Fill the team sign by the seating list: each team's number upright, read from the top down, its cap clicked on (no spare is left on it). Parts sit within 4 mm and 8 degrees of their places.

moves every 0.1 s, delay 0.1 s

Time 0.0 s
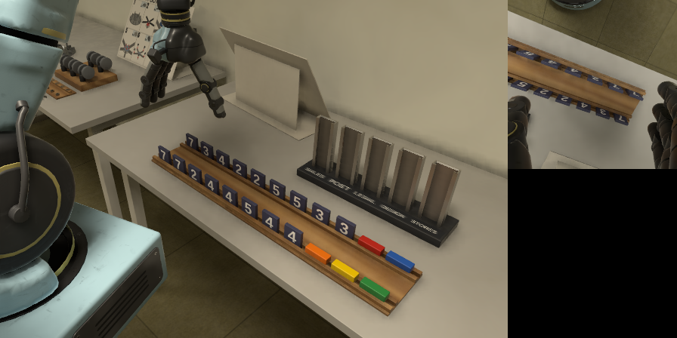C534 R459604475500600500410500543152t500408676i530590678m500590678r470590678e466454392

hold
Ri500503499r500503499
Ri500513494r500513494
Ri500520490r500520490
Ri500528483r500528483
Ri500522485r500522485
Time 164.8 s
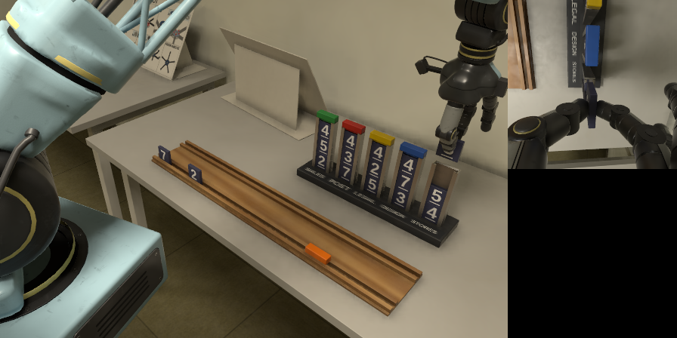C534 R602608439507599509569489572002t500486675i530597676m500511677r470595676e515477378

hold
R500500500
R500502500
R499507500
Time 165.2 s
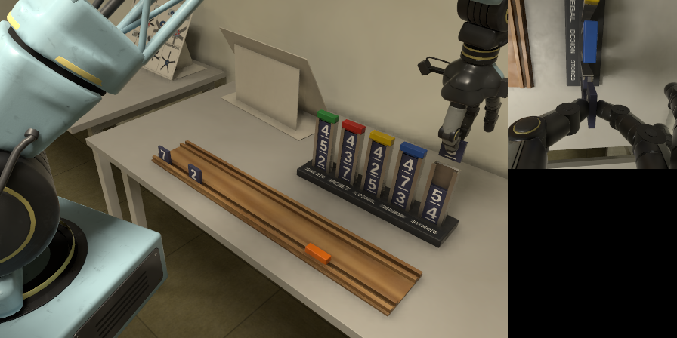C534 R602608439508599509569488572002t500486675i530597676m500511677r470595676e515477378

R498513500
R499516500
R499515500t500517493i500499500m500474487
R499515500t500506498m500491497
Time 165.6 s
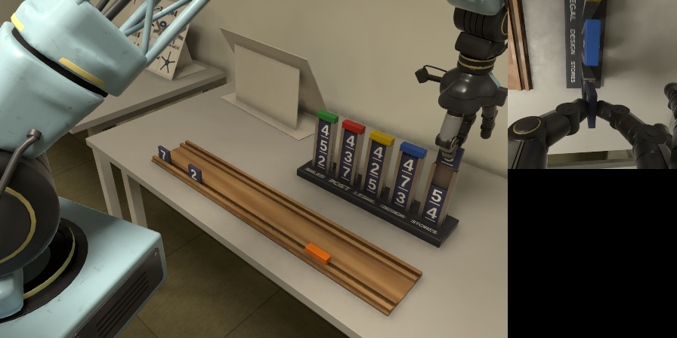C534 R602613439508599508569489572002t500486675i530597676m500511677r470595676e517479379

R500516500t500499500i500501500m500500501
R500511500i500501500m500501500
Rt500499499
Rm500500499
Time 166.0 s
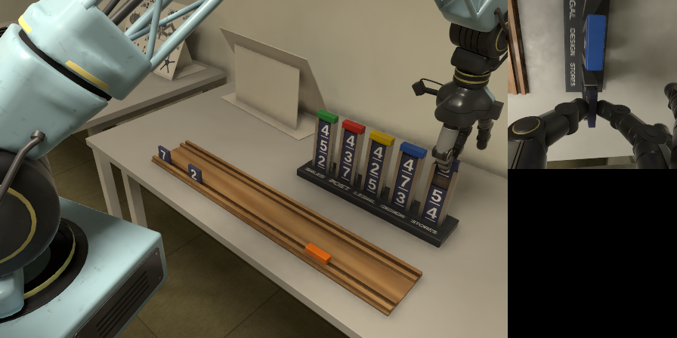C534 R602619439508599508569489572006t500483675i530597676m500513678r470595676e519482381

Rt500498499m500502499
Rt500493500i500509495m500508499r500510495
R500500499t500492501i500516491m500509500r500517491
Rt500495501i500516490m500506501r500517490
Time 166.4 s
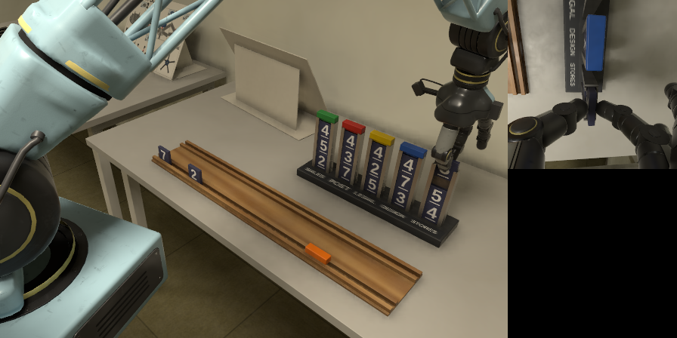C534 R602619439508599509569488572011t500481675i530599675m500516677r470597675e518482381

R500500500i500513491r500516489
R500499500t500497500m500503500r500514489
R500494500t500494500i500508494m500506500r500511492
R498489499r500507495
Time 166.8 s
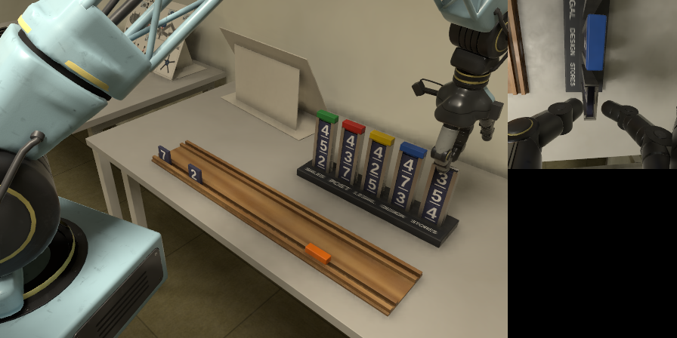C534 R602619439508599509569488572023t500476675i530614666m500522678r470618662e518482380

R489484494i500505496
R478483489i500505496
R466488483i500505496
R457496479i500505495r500502498
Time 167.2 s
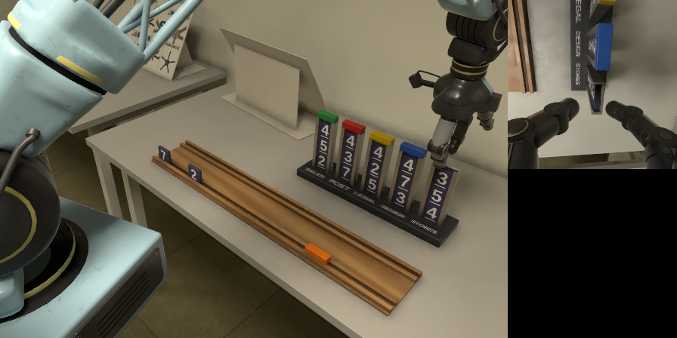C534 R597613436508599509569488572033t500471675i530620661m500527678r470623658e514476378

R454505478r500502498
R454512479
R455518480
R456522482
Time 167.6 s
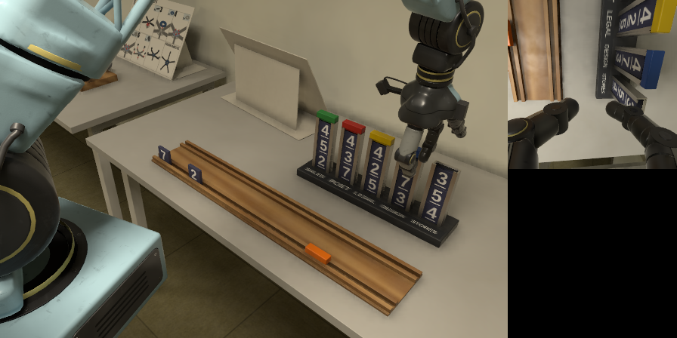C534 R578614427509599509569487572034t500471675i530624657m500528678r470623659e504465373

R458526484
R459529485r500503497
R460531486
R462533486
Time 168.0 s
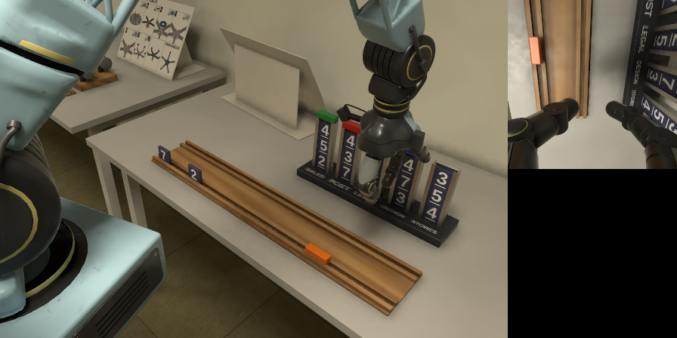C534 R559626420508599509569488572034t500471675i530625657m500528678r470623659e500462373

R463536488
R465537489
R469534491
R474529493
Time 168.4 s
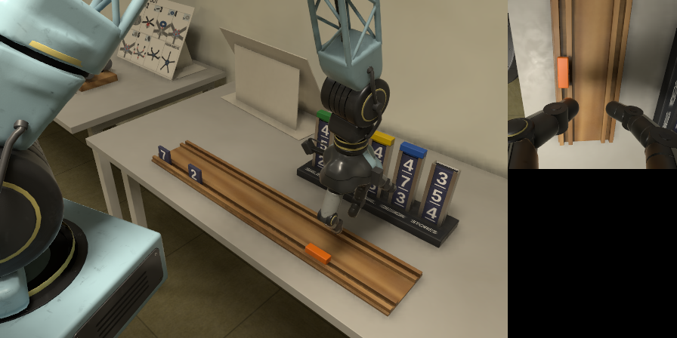C534 R543641414508599509569488572034t500471675i530625657m500528678r470622659e502466378

R481522495
R487515496
R493508498
hold
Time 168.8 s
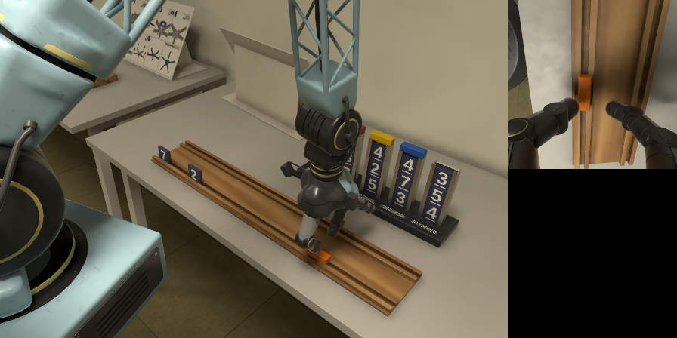C534 R535651412508599509569488572034t500471675i530625657m500528678r470622659e505471384

hold
hold
R498507500t500502500m500497500r500502498
R497515500500500501500t500504499i500498502m500493498r500501499
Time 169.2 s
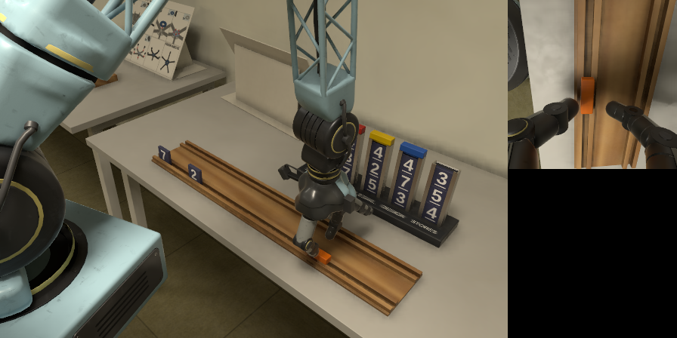C534 R534652412508599509569488572034t500471675i530625657m500528678r470622659e505472384

R498518500t500501500i500500501m500499500r500502498
R500515500t500503500m500498500r500503497
R499508500t500505501m500496501
Rt500509501m500491501
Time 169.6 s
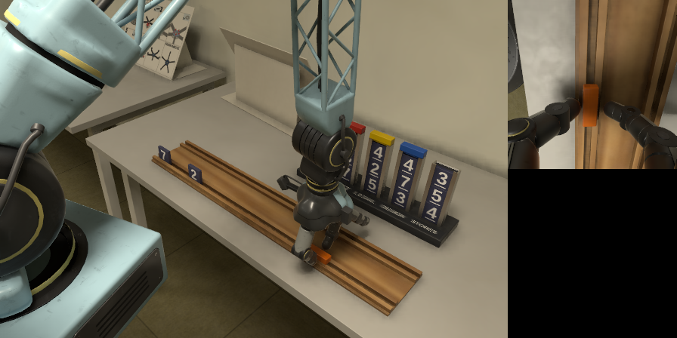C534 R533659412507599509569489572028t500473675i530624658m500524678r470621660e510477387

Rt500503500m500495499
Rt500502498i500500499m500496497r500502498
R501499501t500507498i500499501m500491497r500500499
R501494500t500509498i500498501m500491498r500499500
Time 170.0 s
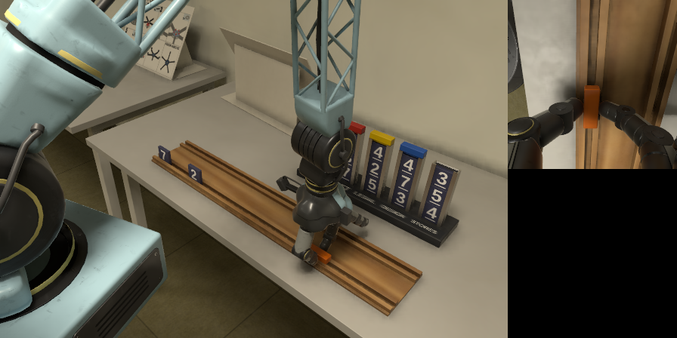C534 R533659412507599509569489572017t500477675i530621660m500517676r470620661e510477387

R501486500t500509498i500499500m500491498
R505476502i500499501m500490497r500502499
R511467504t500508497i500494504m500488495r500503498
R520461507t500509497i500493505m500486495
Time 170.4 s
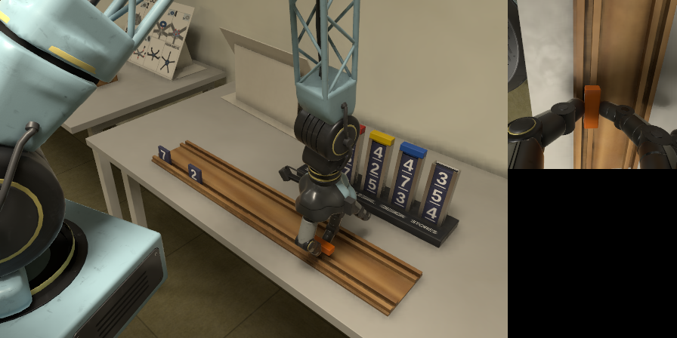C534 R535651412507599509569489572014t500479676i530620661m500517678r470616664e507473384

R527458509t500510496i500496503m500485494r500500499
R534459511t500511496i500496503m500485494r500499501
R537462512m500484494
R540465514t500512496i500496503m500482493r500501499
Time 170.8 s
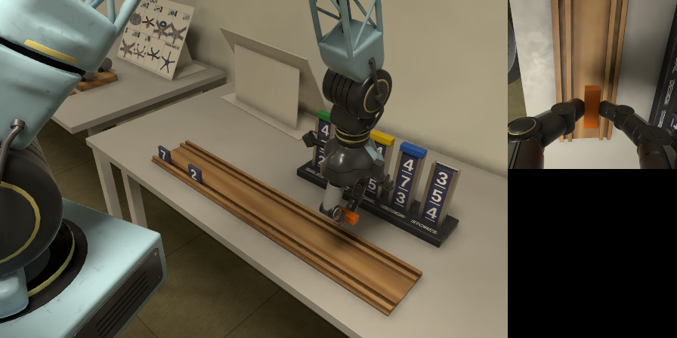C534 R547633416507599509569489572014t500480676i530612667m500516677r470614666e500463376

R541467515
R543470516t500514495i500497501m500480492
R545474516500500499500i500498501m500479491r500501499
R547478517t500515494i500498501m500478490
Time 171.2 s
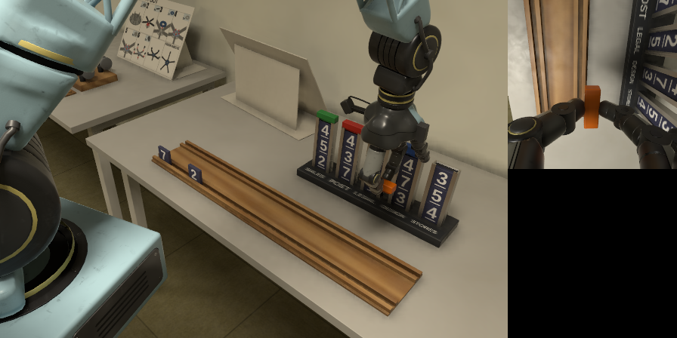C534 R565620423507599508569489572013t500480676i530608669m500516677r470612668e500462373

R547482519i500497502m500477490r500502498
R548487520t500516493i500496502m500476489r500502498
R549492521
R545498519t500518493i500497502m500474488r500504497
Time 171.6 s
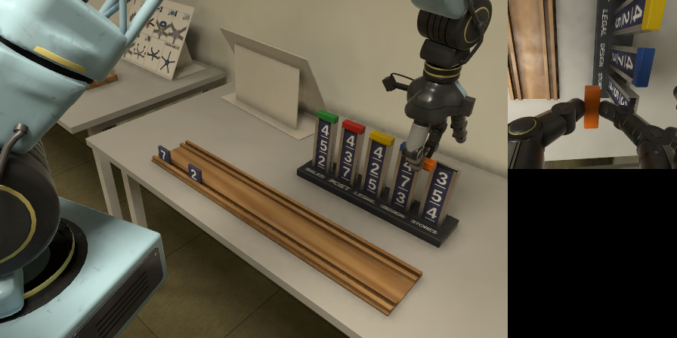C534 R586612431507599508569489572013t500480675i530605671m500516677r470608670e507468375

R538502517t500518492i500498501m500473487r500504497
R528504513t500519492i500497502m500472486
R518505509
R509503504t500520491i500497501m500470485r500503498
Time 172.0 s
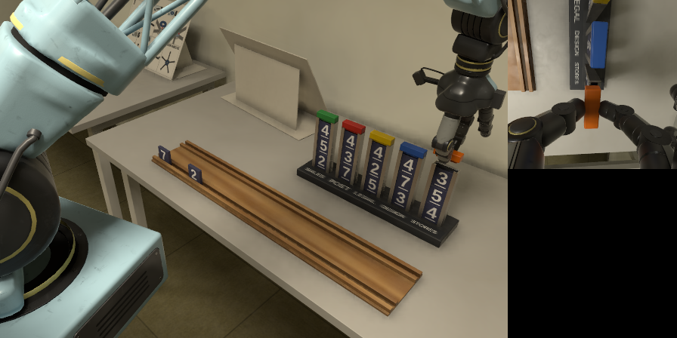C534 R601613438507599508569489572013t500480675i530602673m500516677r470607671e516478379

hold
Rt500521491i500497501m500468484r500503498
Rt500522490i500498501m500467483
R499501500i500497502m500466482r500501499
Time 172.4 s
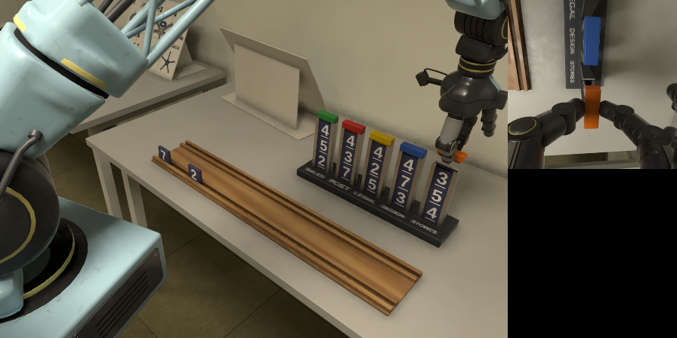C534 R602614439508599508569489572012t500480675i530599674m500516677r470608671e517480380

R498507500
R498513500499500501500
R499514500
R500511500
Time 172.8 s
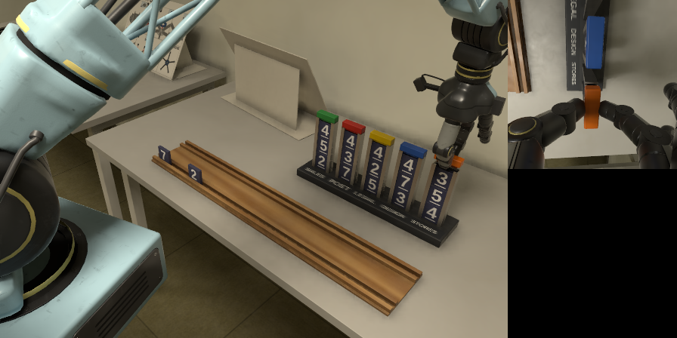C534 R602618439507599508569490572012t500480675i530596676m500516677r470604673e518482381

R499508500t500523489i500498500r500504497
R499507500
R500508500
R500509500
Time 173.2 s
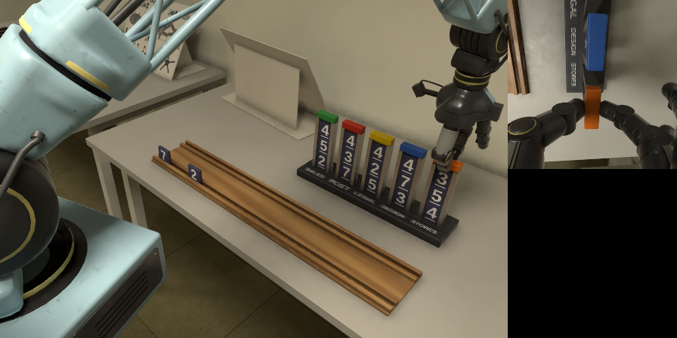C534 R602620439507599508569490572012t500481675i530594676m500516677r470602674e519483381

R500509500
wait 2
R500502500
R500497500
R500497500
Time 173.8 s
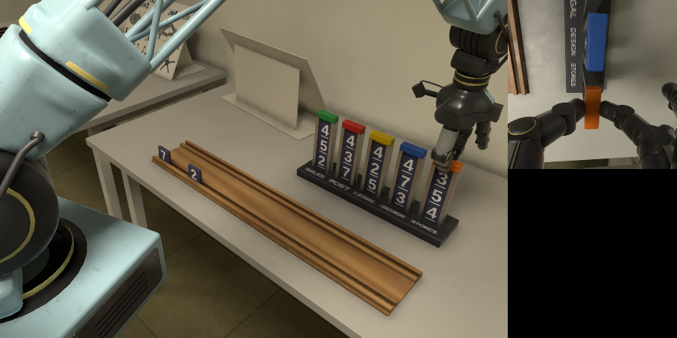C534 R602620439507599508569490572012t500481675i530594676m500516677r470602674e519483381

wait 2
Rt500512496m500482493r500503498
Rt500501500m500499500r500501500
Rt500499500m500501500
Rr500501499
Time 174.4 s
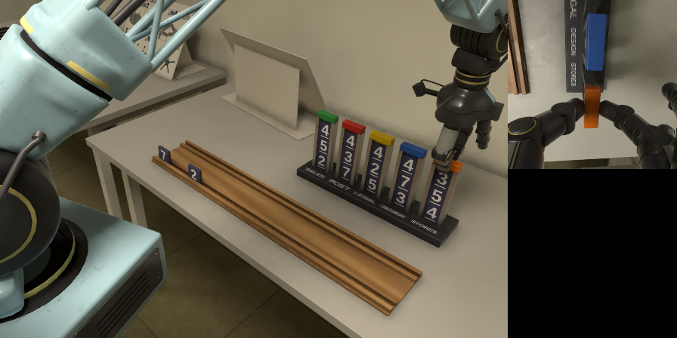C534 R602620439507599508569490572015t500479676i530594676m500517678r470601674e519483381

Rt500500499m500500499
Rt500500499i500502499m500501499
Rt500495500i500507497m500506500r500503498
Rt500490500i500515492m500511500r500514491
Rt500487500i500521488m500512500r500515490
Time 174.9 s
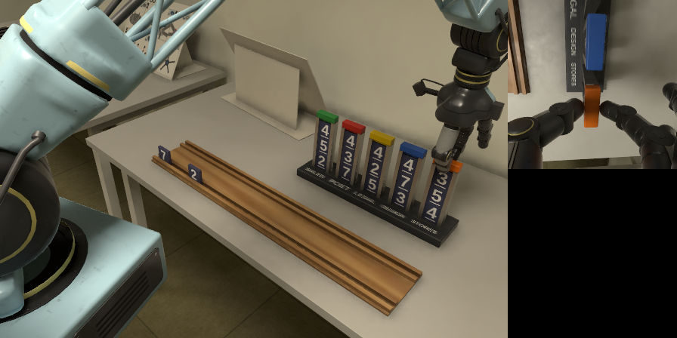C534 R602619439507599508569490572020t500477675i530596675m500520677r470602674e519483381

Rt500487500m500512500r500516488
Rt500492500i500512492r500511491
Ri500509493r500508493
Ri500507494r500505496
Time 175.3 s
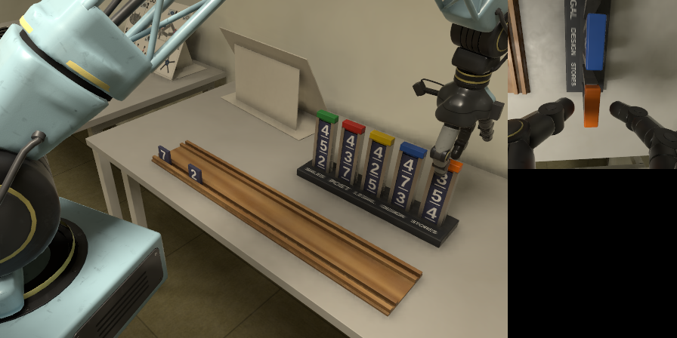C534 R602619439507599508569490572047t500464676i530617663m500534678r470619662e519483381

Ri500505496r500503497
Rr500503497
hold
hold
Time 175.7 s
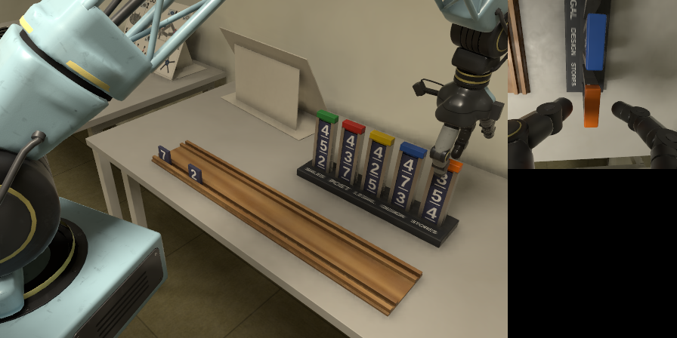C534 R602619439507599508569490572050t500462676i530624657m500535678r470623658e519483381

hold
R499497500
R499493500
R497487497
R494481493
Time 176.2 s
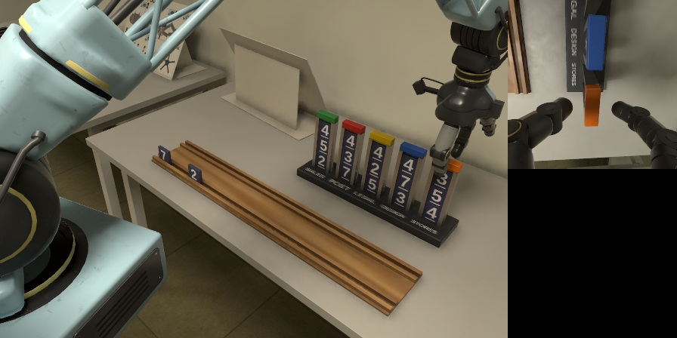C534 R602618439507599508569490572050t500462676i530624657m500535678r470625657e518482381

R487476486
R480475479
R478477477
R479481478
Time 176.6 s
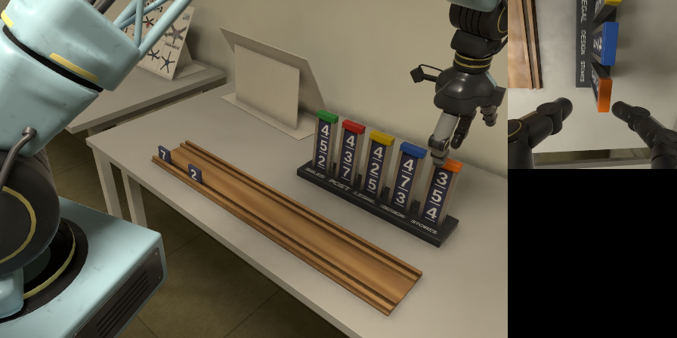C534 R596609433507599508569489572050t500462676i530624657m500535678r470625657e512473376

R482486482
R487490487
R492494492499500501500
hold
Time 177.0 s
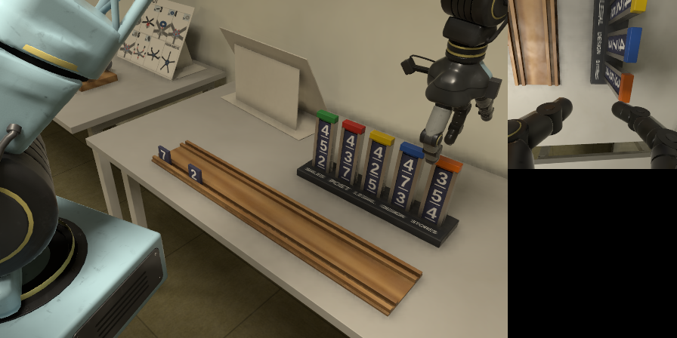C534 R589602425507599508569489572050t500462676i530624657m500535678r470625657e505464370

hold
hold
hold
hold
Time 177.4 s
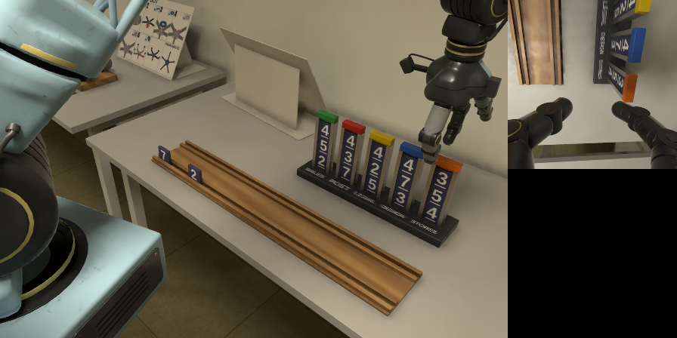C534 R588602424507600507569490572050t500462676i530624657m500535678r470625657e504464370

hold
hold
hold
hold
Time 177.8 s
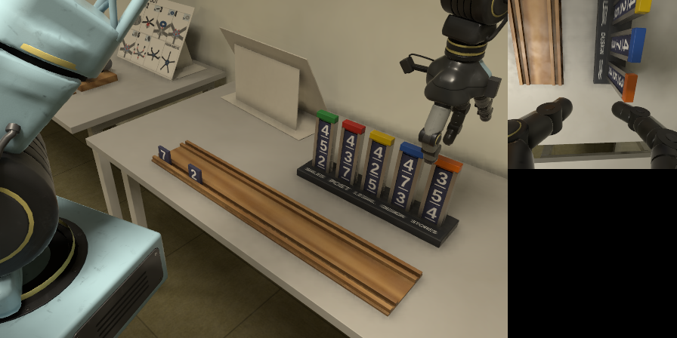C534 R588602424507600507569490572050t500462676i530624657m500535678r470625657e504464370

hold
hold
hold
hold
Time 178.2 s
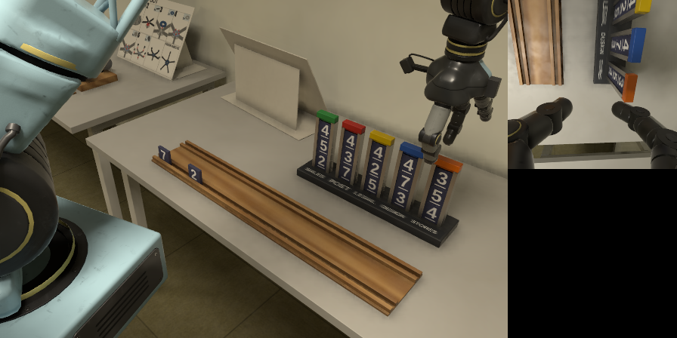C534 R588602424507600507569490572050t500462676i530624657m500535678r470625657e504464370

done
